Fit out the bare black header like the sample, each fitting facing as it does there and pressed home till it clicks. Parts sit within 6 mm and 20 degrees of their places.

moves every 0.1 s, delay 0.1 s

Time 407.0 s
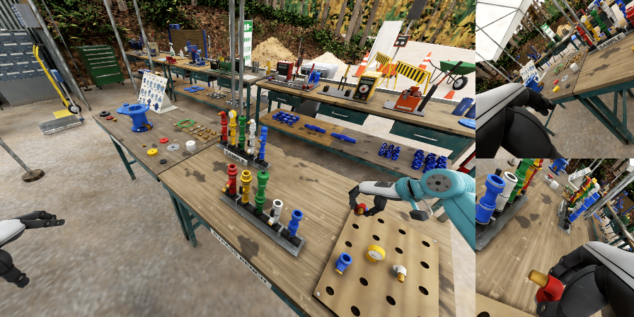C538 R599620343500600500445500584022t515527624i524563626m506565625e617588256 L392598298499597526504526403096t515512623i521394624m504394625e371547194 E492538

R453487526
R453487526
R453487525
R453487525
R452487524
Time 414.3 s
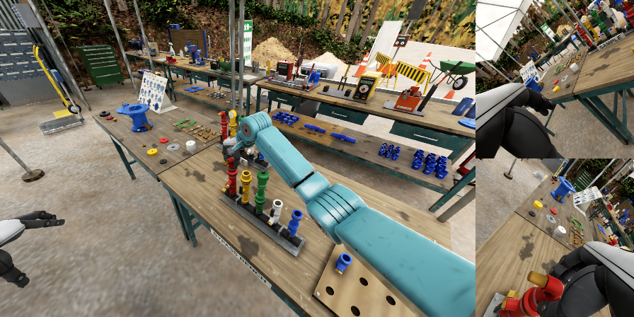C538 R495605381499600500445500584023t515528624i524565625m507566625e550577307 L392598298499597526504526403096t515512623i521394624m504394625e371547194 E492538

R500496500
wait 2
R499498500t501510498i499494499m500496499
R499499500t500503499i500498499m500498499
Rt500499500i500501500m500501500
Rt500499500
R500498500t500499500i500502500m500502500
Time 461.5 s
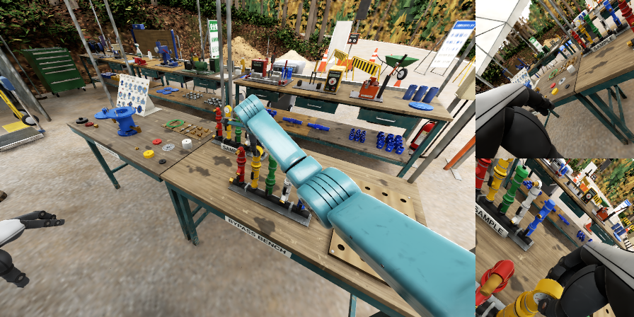C538 R518596390500600500553500585017t515530624i524562626m506562626e545568309 L392598298499597526504526403096t515512623i521394624m504394625e371547193 E492538

R500498500t501507499i499496499m500497499
R500499500t500501500i500501500m500500499
Rt500499500m500501500
Rt500499500i500502500m500502500
R500499500t500498500i500502500m500502500
R500495499t500498500i500503500m500503500
R503481498t500493500i500508500m500507500
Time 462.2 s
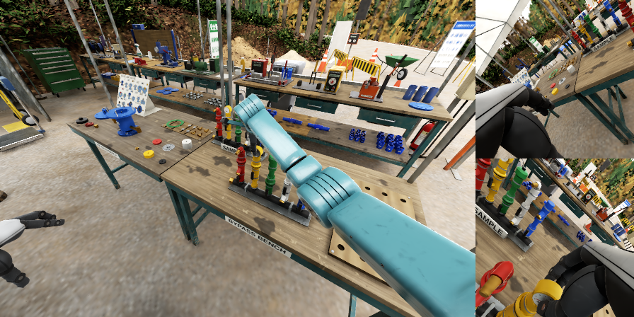C538 R518595390499600500553500585023t515527625i524565626m506565626e545568310 L392598298499597526504526403096t515512623i521394624m504394625e371547194 E492538

R510468497t500495500
R528472494500498500500i499504500e525499505
R546486491499496500500t500500499i499500500m500501500e542513501
R557500490499494500500t500496500i500504500m500504500
R558507491500493500500
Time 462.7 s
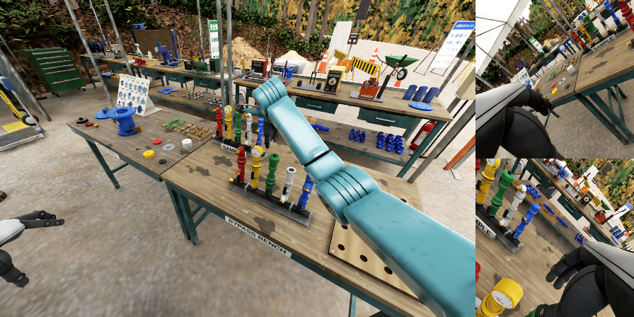C538 R532584387499600500550500587034t515522624i524571626m506572626e554568311 L392597298499597526504526403096t515512623i521394624m504394625e371547193 E492538

R556511492500492500500i500503499
R555514492499491500500
R555516492499491500500
R555518491500490500500
R554519490500490500500
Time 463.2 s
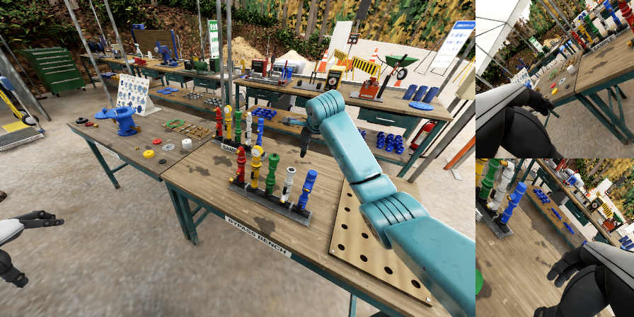C538 R562591382499600500535500594041t515519625i524575625m506575626e578579304 L392597298499597526504526403096t515512623i521394624m504394625e371547193 E492538

R553521489500489500500
R552522488500489500500e540506471
R551523486500489500500
R551523484500489500500
R550524483500488500500
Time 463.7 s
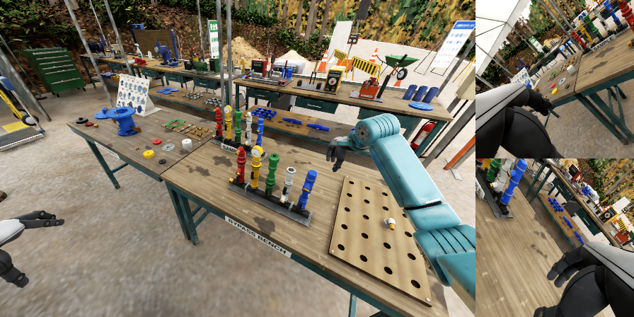C538 R589602376499600500516500599041t515519625i524575625m506575626e600584289 L392597298499597526504526403096t515512623i521394624m504394625e371547193 E492538

R549524482500489500500
R548525480500489500500
R547526478500489500500
R546526476500490500500
R545526475500491499500
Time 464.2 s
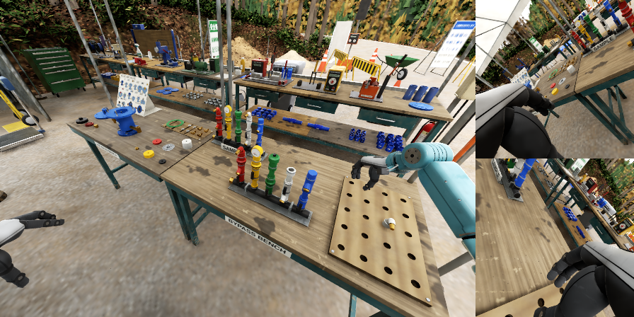C538 R615615366499600500495500600041t515519625i524575625m506575626e613584273 L392597298499597526504526403096t515512623i521394624m504394625e371547193 E492538

R544526474500491499500
R543527472499492500500
R542527472499493500500
R536524475500494500500
R528519479500496499500
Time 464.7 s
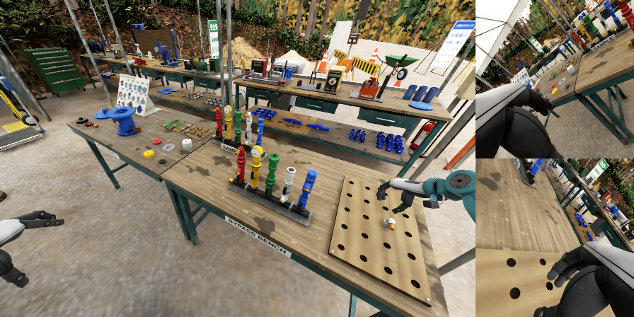C538 R638629351499600500481500598041t515519625i524575625m506575626e619583263 L392597298499597526504526403096t515512623i521394624m504394625e371547193 E492538

R516510488500498499500
R506504496
hold
hold
hold
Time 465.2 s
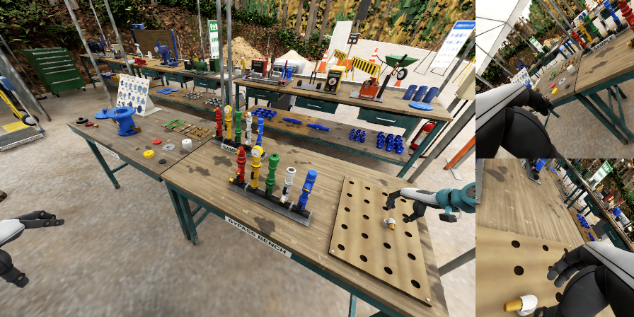C538 R644633347500600500478500598041t515519625i524575625m506575626e620583261 L392597298499597526504526403096t515512623i521394624m504394625e371547193 E492538

R499515500
R499530500
R499534499
R500528500t500504500i500498501m500497500
R500521500t500507500i500496501m500494500
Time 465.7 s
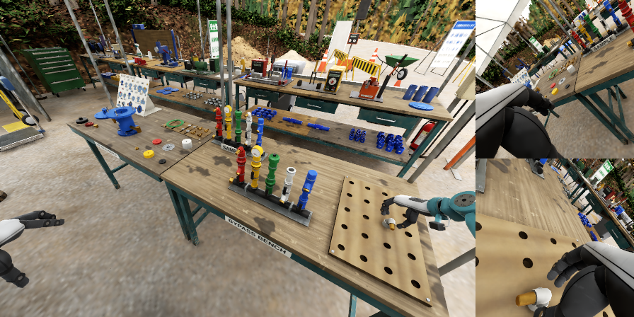C538 R643644347500600500478500598041t515519625i524575625m506575626e617586263 L392597298499597526504526403096t515512623i521394624m504394625e371547193 E492538

R500515500i500495500
Rt500505500i500493500m500494500
R499502500t500505500i500493500m500494500
R500500500t500505500i500494500m500494500
Rt500500499i500495499m500499499
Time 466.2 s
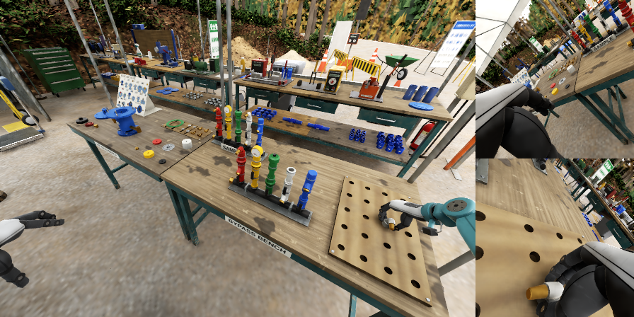C538 R643649347500600500478500598026t515526625i524567626m506567626e615587265 L392597298499597526504526403096t515512623i521394624m504394625e371547193 E492538

Rt501506498m500497498
Rt501511497i499495498m500496498
Rt502516496i499494498m500494498
hold
Rt501514497
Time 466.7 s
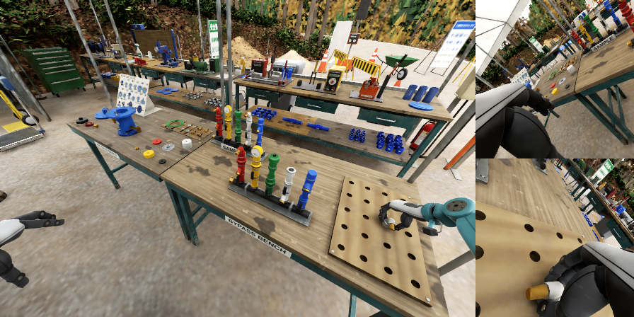C538 R643649347500600500478500598023t515527624i524565625m506566625e615587265 L392597298499597526504526403096t515512623i521394624m504394625e371547193 E492538

R499491500t501513497
R498475501
R490463506
R477459512
R466461518
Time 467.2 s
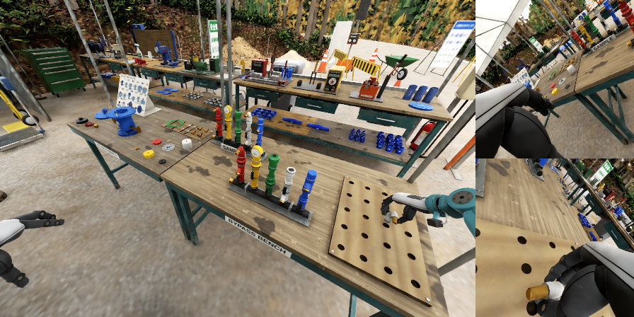C538 R640638349500600500478500598023t515528624i524565625m506566625e618585262 L392597298499597526504526403096t515512623i521394624m504394625e371547194 E492538

R460464520
R458467521
R456470522
R455471522
R454472521
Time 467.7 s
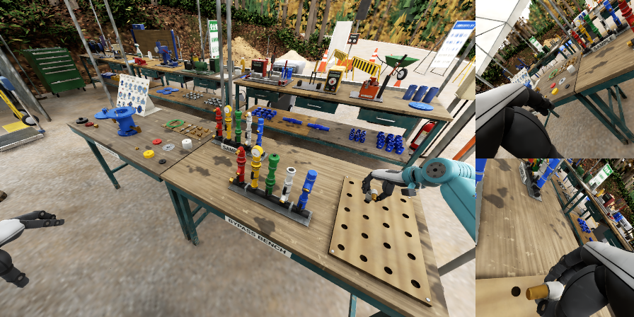C538 R619621360500600500478500598023t515528624i524565625m506566625e618583266 L392597298499597526504526403096t515512623i521394624m504394625e371547194 E492538

R454473521
R453474520
R452474519
R452475519
R451475518
